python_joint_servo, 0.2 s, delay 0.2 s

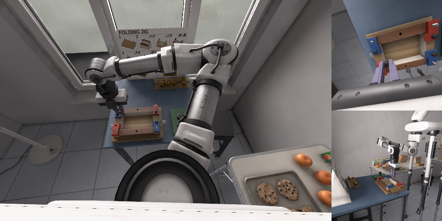R joints 28 104 -92 123 -80 81 -91, 577 223 132, 1 -1 -100, 8 -100 1, 13. Torso joints 619. Base. Head 1 55. Camera 242 2 620, 58 1 -82, 2 -100 0
arm.servo_j([0.491, 1.816, -1.603, 2.147, -1.388, 1.419, -1.586])
arm.gripper.move(0.013)
torso.move(0.619)
base.move(0.000, 0.000, 0.000)
head.move(0.022, 0.958)

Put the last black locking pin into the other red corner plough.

arm.servo_j([0.393, 1.806, -1.630, 2.195, -1.413, 1.392, -1.467])
arm.gripper.move(0.000)
